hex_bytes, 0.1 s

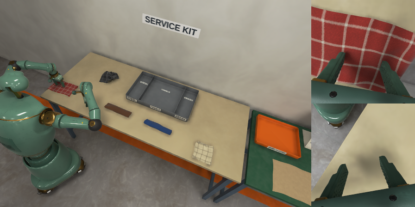R -492 1173 914, -25 96 9, -39 -18 90, 60. L -814 1258 1173, 3 100 0, -95 3 32, 66. Base. Camera 1287, 5 78 62, 100 -7 0

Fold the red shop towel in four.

8008008008008008007497F98667D989580F7FF65A800800800
